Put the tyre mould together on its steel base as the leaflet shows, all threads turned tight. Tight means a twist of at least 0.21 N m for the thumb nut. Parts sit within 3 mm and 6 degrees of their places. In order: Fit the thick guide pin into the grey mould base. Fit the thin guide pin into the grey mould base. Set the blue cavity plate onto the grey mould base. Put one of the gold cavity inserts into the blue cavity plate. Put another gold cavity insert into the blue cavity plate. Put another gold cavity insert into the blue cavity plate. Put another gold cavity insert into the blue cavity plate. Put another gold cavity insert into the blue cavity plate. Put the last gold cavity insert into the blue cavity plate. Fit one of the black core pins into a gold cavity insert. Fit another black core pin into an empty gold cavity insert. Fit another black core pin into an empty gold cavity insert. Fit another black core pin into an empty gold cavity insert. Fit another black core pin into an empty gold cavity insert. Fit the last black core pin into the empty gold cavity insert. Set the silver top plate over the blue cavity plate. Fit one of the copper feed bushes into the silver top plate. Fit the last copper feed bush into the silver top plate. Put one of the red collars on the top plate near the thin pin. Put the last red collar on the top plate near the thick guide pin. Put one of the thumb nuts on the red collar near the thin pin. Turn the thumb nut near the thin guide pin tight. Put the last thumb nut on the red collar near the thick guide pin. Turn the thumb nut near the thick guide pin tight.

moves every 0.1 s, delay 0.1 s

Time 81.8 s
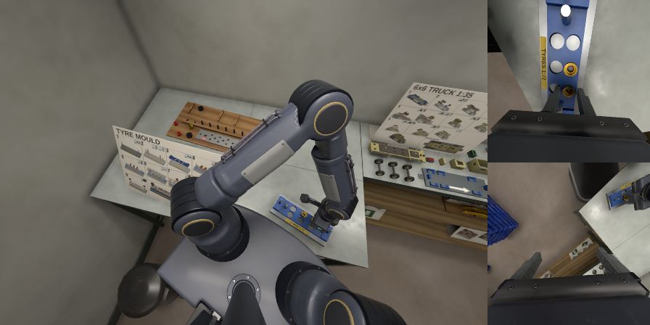C562 R637609246500600500438500579110e574533203 L567691288500600500556500583033e533567314 E535561

L498479501
L497467504
L494464511
L489469523
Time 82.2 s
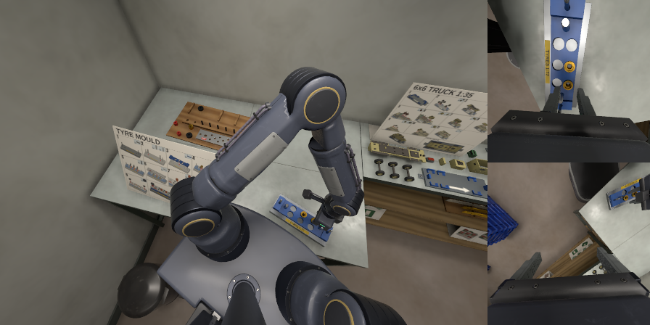C562 R637609246500600500438500579110e574533203 L567681289500600500556500583033e527562315 E535561

L484479535
L481489543
L479495548
L479498549
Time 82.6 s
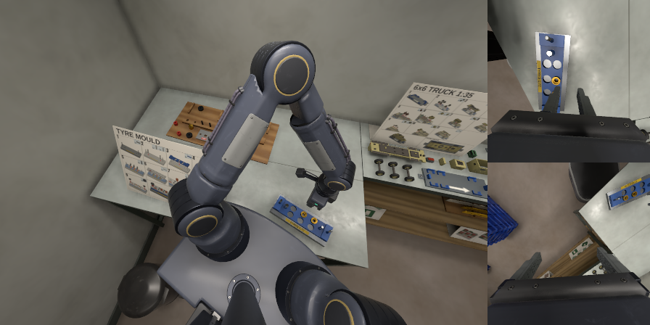C562 R638609246500600500438500579110e574533203 L560673305500600500556500583033e514556324 E535561

L479499550
L479499549
L478500550
L478500550
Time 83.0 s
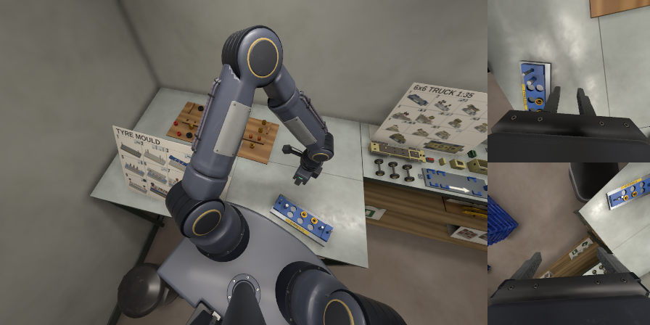C562 R638609246500600500438500579110e574533202 L552673326500600500556500583033e501556334 E535561

L479499550
L480499549
L480499548
L479499549
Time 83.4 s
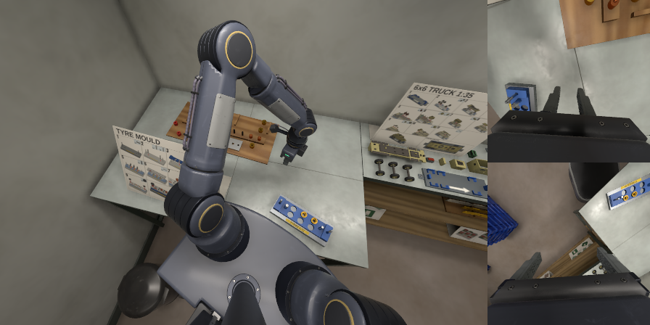C562 R638609246500600500438500579110e574533202 L543673348500600500556500583033e490558342 E535561

L479499548
L479500549
L480500548
L480499549e483516513
